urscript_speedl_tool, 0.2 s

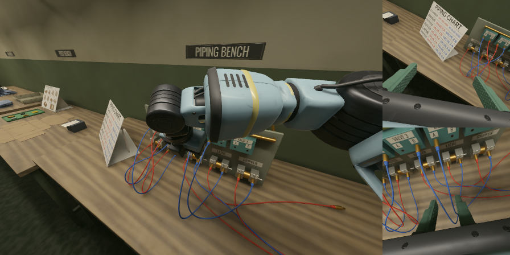R 1 271 316, 22 87 43, 88 1 -47, 34. L -515 153 191, 9 55 83, 99 0 -11, 110. Base. Camera 1405, 0 49 87, 100 0 0

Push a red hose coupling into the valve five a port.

speedl(in_tool([-0.096, 0.002, -0.070, 0.00, 0.00, 0.00]), a=5) # right
rq_move(177) # right
speedl(in_tool([0.000, 0.000, 0.000, 0.00, 0.00, 0.00]), a=5) # left
rq_move(0) # left
set_base([0.000, 0.000, 0.00])
